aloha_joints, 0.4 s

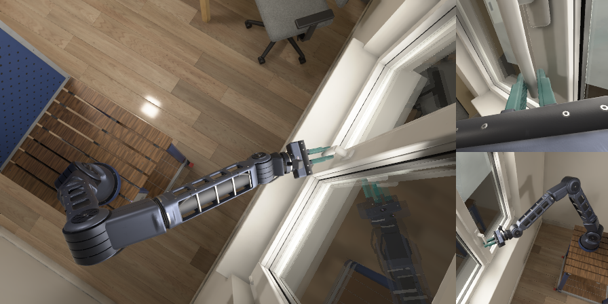R joints 7 31 56 98 5 -23 149, 878 462 1319, 71 70 -7, 70 -71 1, 17. Camera 679 166 2287, -8 14 -99, 85 52 1
[0.119, 0.547, 0.978, 1.705, 0.092, -0.407, 2.603, 0.15]

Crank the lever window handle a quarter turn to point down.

[0.144, 0.569, 1.019, 1.703, 0.103, -0.405, 2.571, 0.31]
